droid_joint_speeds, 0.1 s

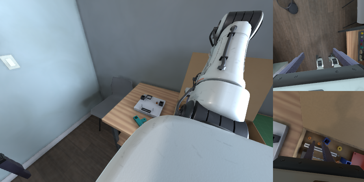R joints 9 125 -99 93 1 17 -19, 13 -747 93, 0 -25 -97, -98 -21 5, 30. L joints 85 25 -79 92 -94 99 -115, 479 95 192, 0 0 -100, 0 -100 0, 128. Torso joints 404. Base. Head -60 34. Camera 114 -77 591, 41 -72 -57, -87 -50 0

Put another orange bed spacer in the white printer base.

[0.40, 0.00, -0.30, 0.39, 0.16, -0.79, 0.07, 0.77, 0.00, 0.00, 0.00, 0.01, 0.00, 0.00, 0.00, 0.00, 0.000, 0.000, 0.000, 0.00, 0.00, 0.00]
